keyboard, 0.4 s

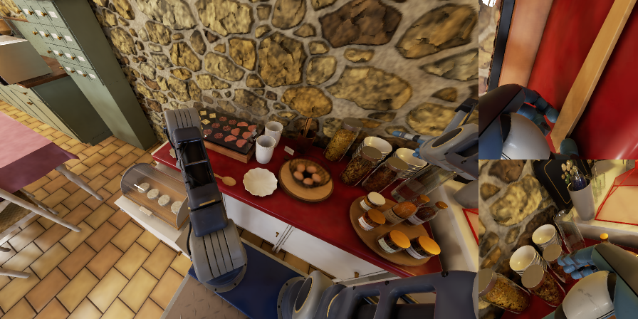R 491 304 348, -1 43 90, 91 39 -17, 81, tips 13 -10 103, 18 89 104, 3 90 105, -11 90 102. L -255 769 628, -30 94 18, -46 3 -89, 15, tips 14 -20 90, 14 -58 91, 5 -37 62, -8 -34 56. Camera 768, 0 74 67, 100 0 0

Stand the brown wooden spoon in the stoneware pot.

L> f4 w1 x4 thumb -1 -2 0 index 0 4 -1 ring 0 0 -1
